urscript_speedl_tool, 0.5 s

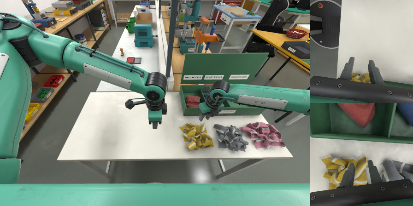R 278 558 375, -1 100 0, 97 1 25, 32. L 0 454 283, 0 100 0, -1 0 100, 34. Base. Head 0 49. Camera 630, 0 75 66, 100 0 0

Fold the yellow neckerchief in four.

speedl(in_tool([-0.003, 0.005, 0.047, 0.03, 0.00, -0.49]), a=5) # right
rq_move(191) # right
speedl(in_tool([0.000, 0.000, 0.000, 0.00, 0.00, 0.00]), a=5) # left
rq_move(175) # left
set_base([0.000, 0.000, 0.000])
set_head([0.00, 0.00])
